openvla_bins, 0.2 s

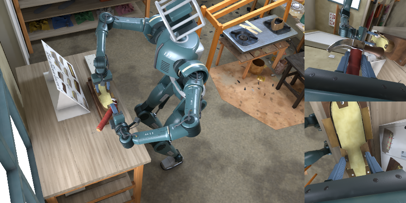R -290 -75 1814, -6 63 77, -92 27 -30, 54. L -198 34 1552, -39 -70 60, -2 65 76, 30. Base. Camera 1476, 7 -64 -77

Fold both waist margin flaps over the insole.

128 131 131 128 128 128 125 128 128 128 128 128 128 0 128 128 128
